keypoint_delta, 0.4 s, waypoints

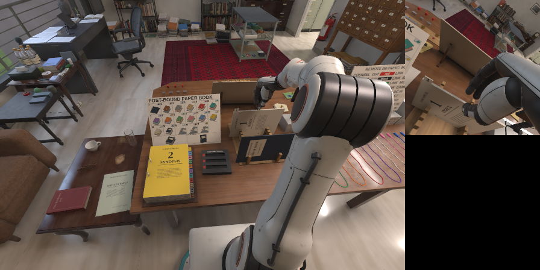R 299 534 721, -2 100 8, -8 -8 99, 20, tips 21 46 176, 30 87 178, 6 88 178, -18 88 172, -39 91 155. Base. Camera 802, 0 73 68, 100 0 0

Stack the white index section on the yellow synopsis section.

R521506510503502510495496517t500500500i500500500m500501500l499500500 B500500500
